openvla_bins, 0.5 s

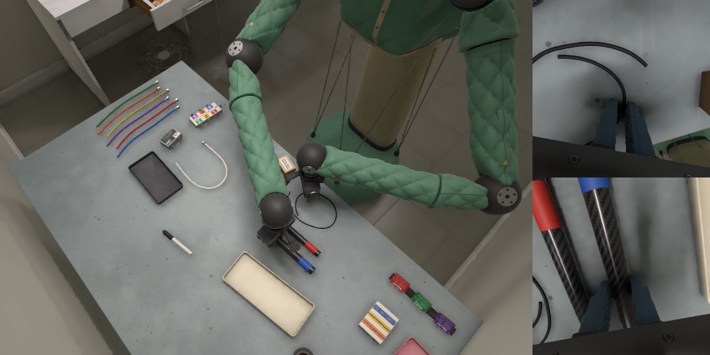R 31 185 1103, 3 48 87, -68 65 -34, 24. L 133 47 1184, 3 48 87, -14 -86 48, 11. Camera 1072, -3 -49 -87

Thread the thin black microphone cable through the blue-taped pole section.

128 126 125 128 128 128 0 128 124 124 128 128 128 0
